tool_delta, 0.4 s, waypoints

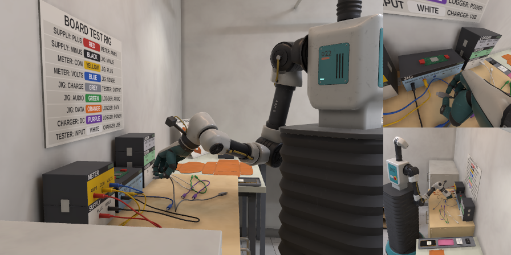R -106 246 1008, -35 90 -25, -58 0 82, 2, tips 18 34 107, 19 57 108, 7 45 63, -10 43 56, -22 42 51. Base. Camera 1198, 0 8 100, 100 1 0

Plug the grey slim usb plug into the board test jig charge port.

R486538524476501550498t500506497i501495497m500500500r501500500l500500500 B500500500
